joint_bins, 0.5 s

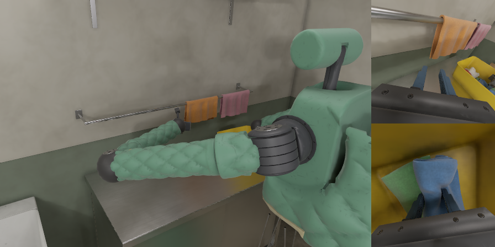R joints 65 72 -95 108 72 -64 -129, 644 -486 46, 0 1 -100, 19 98 1, 45. L joints 70 36 -86 105 23 -26 52, 871 -72 294, 62 -71 -35, -75 -66 0, 30. Torso joints 921. Base. Camera -270 881 948, 70 -59 -40, -64 -77 3

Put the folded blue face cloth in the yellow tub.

128 128 128 128 129 127 128 85 128 128 128 128 128 128 128 70 128 128 128 128
